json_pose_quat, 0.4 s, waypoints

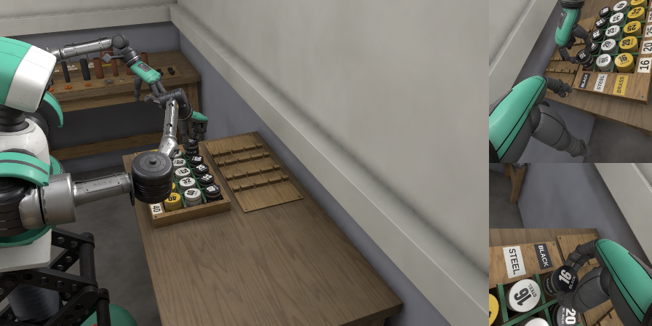R 526 204 960, -1 0 -100, 70 71 0, 39, tips 15 18 125, 24 73 126, 6 72 125, -10 42 56, -22 42 51. L 426 392 1040, -2 0 -100, -71 70 1, 93, tips 15 7 124, 24 -101 126, 7 -101 125, -10 -40 66, -21 -39 60. Base. Camera 280 -1004 1642, 29 80 -54, 94 -34 -1
{"right": {"position": [0.526, 0.204, 0.960], "rotation": [0.003, -0.379, -0.925, 0.001], "gripper": 0.039, "thumb": [0.015, 0.018, 0.125], "index": [0.024, 0.073, 0.126], "middle": [0.006, 0.072, 0.125], "ring": [-0.010, 0.042, 0.056], "little": [-0.022, 0.042, 0.051]}, "left": {"position": [0.426, 0.392, 1.040], "rotation": [0.007, 0.388, -0.922, -0.002], "gripper": 0.093, "thumb": [0.015, 0.007, 0.124], "index": [0.024, -0.101, 0.126], "middle": [0.007, -0.101, 0.125], "ring": [-0.010, -0.040, 0.066], "little": [-0.021, -0.039, 0.060]}, "base": [0.000, 0.000, 0.000]}

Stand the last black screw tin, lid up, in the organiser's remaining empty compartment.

{"right": {"position": [0.526, 0.203, 0.928], "gripper": 0.024, "thumb": [0.016, 0.034, 0.122], "index": [0.023, 0.065, 0.125], "middle": [0.006, 0.064, 0.123], "ring": [-0.010, 0.043, 0.056], "little": [-0.021, 0.041, 0.052]}, "left": {"rotation": [0.004, 0.384, -0.923, -0.002], "middle": [0.006, -0.101, 0.125]}}
